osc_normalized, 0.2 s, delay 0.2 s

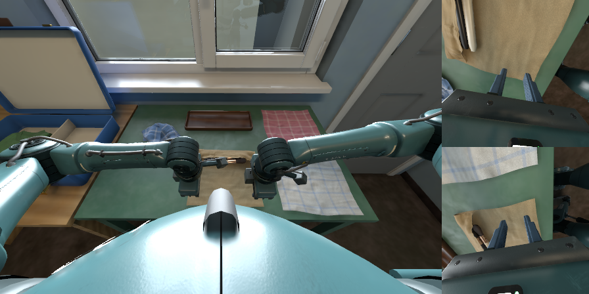R 331 -109 803, 15 0 -99, -99 0 -15, 36. L 339 83 798, 15 2 -99, -99 1 -15, 36. Base. Head 0 50. Camera 106 0 1266, 65 0 -76, 0 -100 0

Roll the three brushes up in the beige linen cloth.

[-0.036, 0.004, -0.011, 0.000, 0.022, 0.001, 0.34, -0.031, -0.001, -0.019, -0.001, 0.031, 0.001, 0.35, 0.000, 0.000, 0.000, 0.000, 0.000]
